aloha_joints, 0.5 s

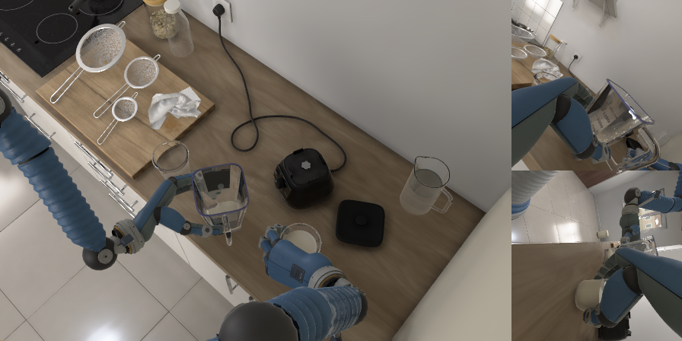R joints 102 4 -4 74 -98 56 -22, 785 -166 56, 60 28 -75, -42 91 0, 81, tips 30 21 198, 37 127 199, 7 128 200, -22 122 194. L joints 86 21 38 109 -16 84 32, 716 65 133, 66 -67 -34, -73 -69 -5, 99, tips 26 -8 198, 37 -135 199, 7 -131 199, -22 -126 194. Torso joints 481. Camera 402 -422 1326, 34 35 -87, 67 -74 -4
[1.493, 0.367, 0.671, 1.897, -0.272, 1.460, 0.559, 0.65, 0.026, -0.008, 0.198, 0.037, -0.135, 0.199, 0.007, -0.131, 0.199, -0.022, -0.126, 0.194, 1.785, 0.074, -0.077, 1.296, -1.704, 0.979, -0.381, 0.53, 0.030, 0.021, 0.198, 0.037, 0.127, 0.199, 0.007, 0.128, 0.200, -0.022, 0.122, 0.194, 0.481]

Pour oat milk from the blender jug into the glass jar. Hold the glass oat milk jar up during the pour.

[1.400, 0.347, 0.692, 1.830, -0.287, 1.491, 0.631, 0.55, 0.031, -0.042, 0.197, 0.037, -0.113, 0.197, 0.007, -0.119, 0.197, -0.022, -0.124, 0.194, 1.780, 0.074, -0.076, 1.294, -1.701, 0.977, -0.387, 0.43, 0.029, 0.057, 0.192, 0.036, 0.106, 0.197, 0.007, 0.115, 0.198, -0.022, 0.119, 0.193, 0.482]
